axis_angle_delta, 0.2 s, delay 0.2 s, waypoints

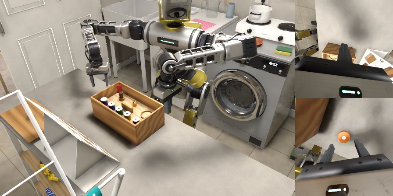R 327 -298 86, 0 0 -100, 55 -84 0, 64. L 473 197 202, 0 0 -100, 98 -20 1, 0. Base. Camera 1171 576 852, -67 -45 -59, -53 85 -5

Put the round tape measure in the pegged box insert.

right position: 0.0 0.0 -4.0; rotation: -0.17 0.18 0.97 0.6
left position: 0.0 0.0 0.0
base: 0.0 0.0 0.0
